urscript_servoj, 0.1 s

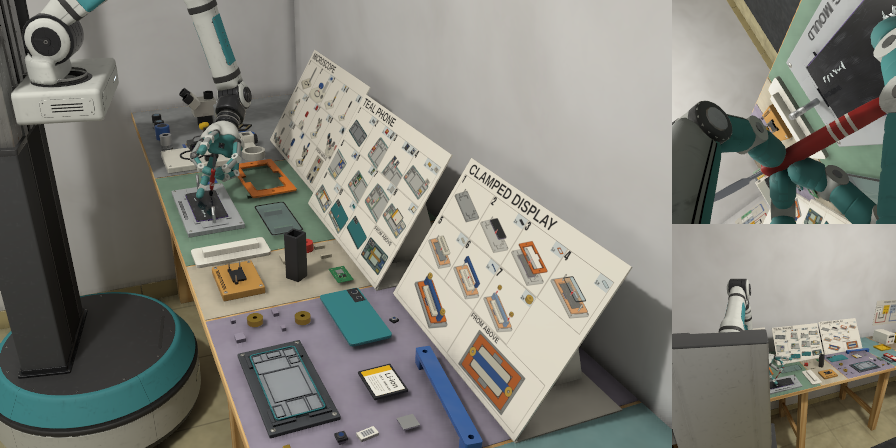R joints 6 46 119 -71 64 58, 416 -250 100, -26 -83 -50, 96 -16 -23, 7, tips 0 -12 131, 90 -29 145, 7 8 131, -7 9 132, -90 -29 145. Torso joints 680. Base. Camera 463 -1791 747, 14 88 -46, 99 -16 -1
servoj([0.1007, 0.7963, 2.0855, -1.2389, 1.1211, 1.0163])
rq_move(244)
set_thumb([0.000, -0.012, 0.131])
set_index([0.090, -0.029, 0.145])
set_middle([0.007, 0.008, 0.131])
set_ring([-0.007, 0.009, 0.132])
set_little([-0.090, -0.029, 0.145])
set_torso([0.680])
set_base([0.000, 0.000, 0.0000])

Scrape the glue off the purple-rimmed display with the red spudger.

servoj([0.0512, 0.7851, 2.1072, -1.1995, 1.1289, 1.0322])
rq_move(255)
set_thumb([0.000, 0.002, 0.122])
set_index([0.089, -0.029, 0.145])
set_middle([0.004, -0.007, 0.118])
set_ring([-0.003, -0.007, 0.117])
set_little([-0.089, -0.029, 0.145])
set_base([0.000, 0.000, -0.0001])
